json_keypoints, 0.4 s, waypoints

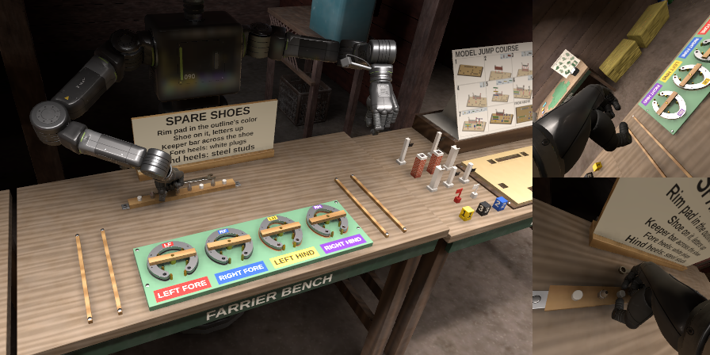R 271 -184 14, 0 0 -100, -87 50 0, 10, tips 17 29 106, 18 65 107, 6 44 74, -10 40 66, -21 39 60. L 523 364 301, 1 -1 -100, -94 34 -1, 14, tips 18 -26 106, 17 -68 108, 6 -43 74, -10 -40 66, -21 -39 60. Base. Camera 1396 -405 920, -72 37 -59, 40 91 7
{"right": {"points": [271.1, -184.1, 133.9, 284.1, -191.3, 13.9, 258.1, -176.2, 13.9], "thumb": [17.2, 29.2, 106.1], "index": [17.5, 65.0, 107.3], "middle": [6.2, 43.5, 74.1], "ring": [-9.9, 40.0, 66.3], "little": [-21.4, 39.0, 59.8]}, "left": {"points": [522.2, 365.0, 421.1, 506.6, 369.9, 301.0, 539.0, 358.3, 301.2], "thumb": [17.5, -26.2, 106.3], "index": [17.4, -67.8, 107.8], "middle": [6.1, -43.3, 73.9], "ring": [-9.6, -40.3, 66.0], "little": [-21.1, -39.2, 59.7]}, "base": [0.0, 0.0, 0.000]}

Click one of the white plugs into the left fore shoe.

{"right": {"points": [271.1, -184.3, 133.9, 280.5, -189.4, 13.8, 261.7, -178.5, 13.9], "thumb": [17.2, 34.2, 106.1], "index": [17.8, 57.4, 107.6], "middle": [6.1, 43.6, 74.1], "little": [-21.2, 39.0, 59.9]}, "left": {"points": [522.2, 365.0, 421.0, 506.7, 370.0, 300.9, 539.1, 358.3, 301.2], "thumb": [17.5, -25.8, 106.4], "index": [17.3, -67.1, 107.8], "middle": [5.7, -43.4, 73.6], "ring": [-9.7, -40.4, 65.4], "little": [-21.1, -39.2, 59.1]}, "base": [0.0, -0.1, 0.000]}
